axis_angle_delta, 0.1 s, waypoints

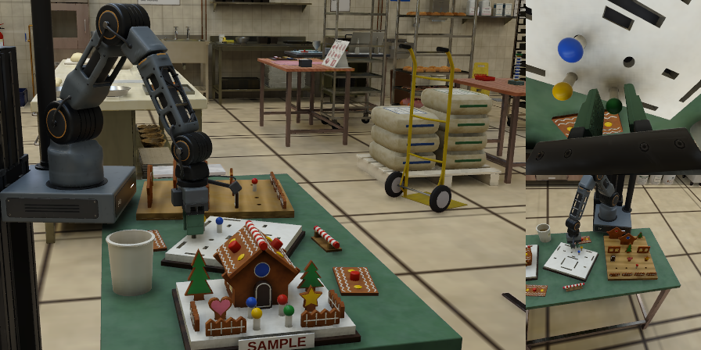R 391 -225 55, 1 0 -100, 30 -95 1, 30. Base. Camera 551 -1713 559, 0 97 -25, 100 0 1

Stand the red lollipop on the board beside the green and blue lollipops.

position: 0.0 1.0 3.0; rotation: 0.04 0.10 -0.99 0.3
base: 0.1 0.0 -0.1
